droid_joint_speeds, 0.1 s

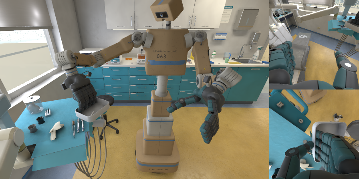R joints 27 62 75 -106 102 117, 519 -539 84, 11 25 -96, 46 85 27, 0, tips 0 -13 179, 43 10 183, 14 10 183, -14 10 183, -43 10 183. L joints 43 4 80 -133 76 -130, 708 -28 138, 44 -72 -53, -86 -51 -2, 154, tips 0 92 180, 43 -88 183, 14 -88 183, -14 -88 183, -43 -88 183. Torso joints 683. Camera 1129 -235 490, -89 -3 -45, -3 100 0

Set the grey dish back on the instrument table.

[-0.20, 0.37, -0.45, 0.36, -0.10, -0.87, 1.00, 0.000, 0.000, 0.000, 0.000, 0.000, 0.000, 0.000, 0.000, 0.000, 0.000, 0.000, 0.000, 0.000, 0.000, 0.000, 0.00, 0.00, -0.01, 0.00, 0.00, 0.00, 0.01, 0.000, 0.000, 0.000, 0.000, 0.000, 0.000, 0.000, 0.000, 0.000, 0.000, 0.000, 0.000, 0.000, 0.000, 0.000, 0.000]
